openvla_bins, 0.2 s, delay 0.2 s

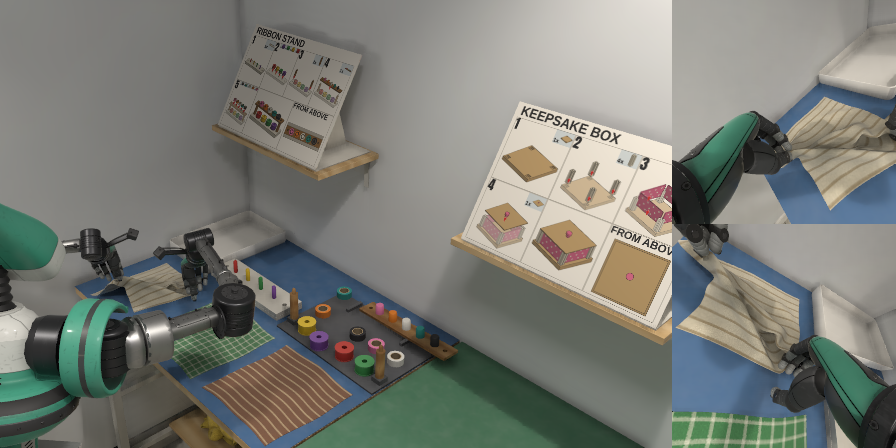R -402 193 2068, 3 94 35, -37 -32 87, 30, tips 15 24 124, 21 69 125, 4 69 125, -12 70 122, -28 71 109. L -595 141 2028, 17 78 60, 35 52 -78, 0, tips 15 -44 124, 21 -58 125, 4 -56 125, -13 -52 122, -27 -54 109. Base. Camera 1165, 1 -88 -47

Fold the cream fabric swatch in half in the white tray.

128 118 123 128 128 128 73 128 128 128 128 130 128 128 128 128 128 128 128 128 128 128 128 128 128 128 128 128 1 128 128 128 128 128 128 128 128 128 128 128 128 128 128 128 128 128 128
